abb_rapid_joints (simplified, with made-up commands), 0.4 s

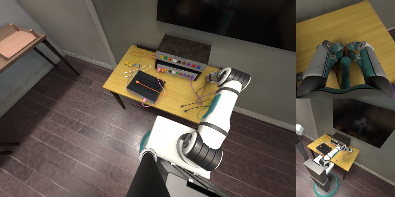R joints 11 74 67 55 -11 98, 852 -185 776, 66 -28 -70, -75 -33 -58, 24, tips 0 -22 147, 21 -7 147, 11 13 146, 12 -17 93, -15 -5 146. Torso joints 714. Base. Camera 0 209 1637, 39 16 -91, 37 -93 0
MoveAbsJ [10.5,73.6,67.3,55.0,-10.6,97.9], v10, fine, tool0;
g_MoveTo 23.8;
Set_thumb [0.0,-22.1,146.5];
Set_index [21.3,-7.1,146.8];
Set_middle [10.6,13.0,146.2];
Set_ring [12.2,-17.0,93.1];
Set_little [-14.8,-5.4,146.3];
Set_torso [713.6];
Set_base [0.0,0.0,0.0];

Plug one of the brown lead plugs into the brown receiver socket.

MoveAbsJ [10.7,73.1,67.8,53.4,-10.2,98.9], v20, fine, tool0;
g_MoveTo 23.7;
Set_thumb [0.0,-21.4,146.6];
Set_index [20.8,-7.4,146.7];
Set_ring [12.0,-16.7,93.6];
Set_little [-21.1,-3.8,148.4];
Set_base [-0.1,0.0,0.0];
